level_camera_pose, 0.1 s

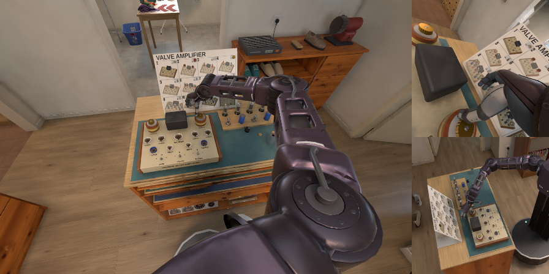R -57 505 554, -1 100 0, -63 0 78, 63, tips 27 1 104, 20 77 105, 6 77 105, -8 34 55, -18 33 50. Base. Head -35 53. Camera 614, 0 79 61, 100 0 0
R486626389499600500437500578063t500500500i500500500m500500500r500500500l500500500 B500500500 E500500

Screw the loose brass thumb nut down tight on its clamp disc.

R488626390500600500436500577065t473499499
